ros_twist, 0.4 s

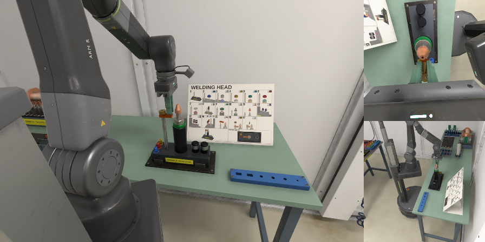R 346 -221 244, 0 0 -100, -91 42 0, 10. Base. Camera -247 -154 504, 87 -16 -46, -22 -97 -6

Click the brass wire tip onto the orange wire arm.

twist: {linear: {x: 0.000, y: 0.000, z: -0.004}, angular: {x: 0.00, y: 0.00, z: 0.00}}
gripper: {position: 0.000}
cmd_vel: {linear: {x: 0.000, y: 0.000}, angular: {z: 0.000}}
